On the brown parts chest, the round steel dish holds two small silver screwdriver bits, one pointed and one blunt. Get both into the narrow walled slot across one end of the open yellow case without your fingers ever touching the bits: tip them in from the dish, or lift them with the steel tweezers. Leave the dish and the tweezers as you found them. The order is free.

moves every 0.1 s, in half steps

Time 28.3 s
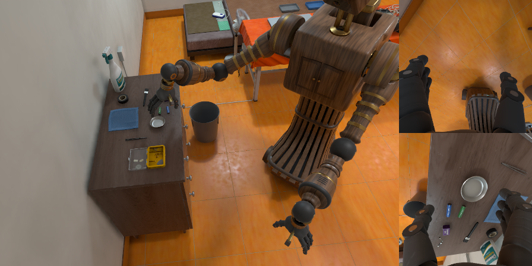C550 R440749503474596499414476456119t500430645i523568646m500568646r477567647e513734550 L576799354500600500424500565126t500576645i523426647m500426647r477426647e632740419

R506494501
R503498504 L499500502
hold
hold
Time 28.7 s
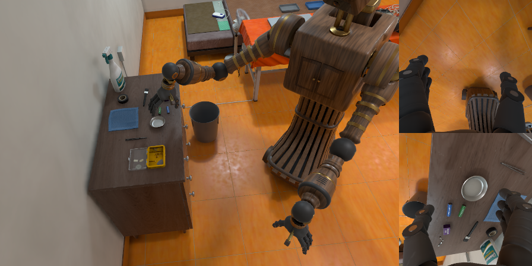C550 R440748503473596499414475456119t500430645i523568646m500568646r477567647e513734552 L575799354500600500424500566126t500576645i523426647m500426647r477426647e632740419

hold
R502498501 L502498501
hold
hold
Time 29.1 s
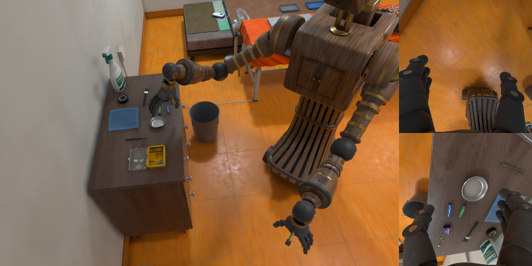C550 R440748503473596499414475456119t500430645i523568646m500568646r477567647e513734552 L576799354500600500424500565126t500576645i523426647m500426647r477426647e632741419

hold
hold
hold
hold
hold
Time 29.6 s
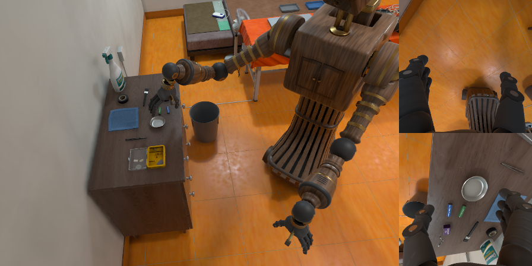C550 R440748503473596499414475456119t500430645i523568646m500568646r477567647e513734552 L576799354500600500424500566126t500576645i523426647m500426647r477426647e632741419

hold
hold
hold
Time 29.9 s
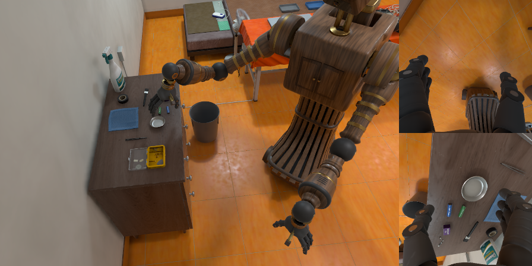C550 R440748503473596499414475456119t500430645i523568646m500568646r477567647e513734552 L576799354500600500424500566126t500576645i523426647m500426647r477426647e632741419

hold
R501498503
R501498503
R499500497
hold
hold
hold
R502498501
hold
hold
hold
hold
L499498502
hold
L497500501
L497500501
hold
hold
hold
hold
hold
R501498498
hold
hold
L500498500
hold
hold
L501500498
hold
hold
L502498501
hold
hold
hold
L499500502
hold
hold
L500498500
L500498500
L497498501
hold
hold
L500500500
L500500500
hold
hold
L504498500
hold
hold
L501498503
hold
hold
R500500496
hold
hold
hold
hold
hold
R502498505 L499498502
hold
R498500504
hold
L499498502
R502498501
hold
hold
R501498498 L503500499
hold
hold
R500500500
hold
hold
hold
L500498500
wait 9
R503498504
R502498501
R500500496
R498500495
hold
hold
hold
R502498505
hold
R501498503
hold
hold
hold
R500500500
hold
hold
hold
R502498501
hold
R500498500 L500500500
R499500502 L497500501
hold
hold
L500498500
hold
R500500500
R501500498 L503500499
hold
R500498500
hold
hold
hold
hold
hold
hold
hold
L500500500
R500500496 L501500498
hold
hold
hold
hold
hold
hold
hold
hold
L499498502
R502498505
L496500503
done
